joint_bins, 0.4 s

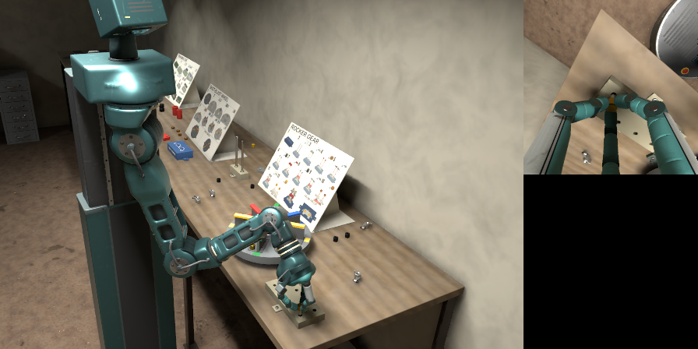R joints -59 10 115 -33 -90 -131, 340 316 60, 10 14 -98, -99 -4 -10, 10, tips 0 -12 151, 12 7 152, -12 7 153. Torso joints 656. Base. Camera 1086 -287 878, -77 48 -42, 52 85 3

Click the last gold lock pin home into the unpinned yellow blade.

111 146 154 141 99 94 0 128 128 128 128 128 128 128 128 128 128 128 128 128
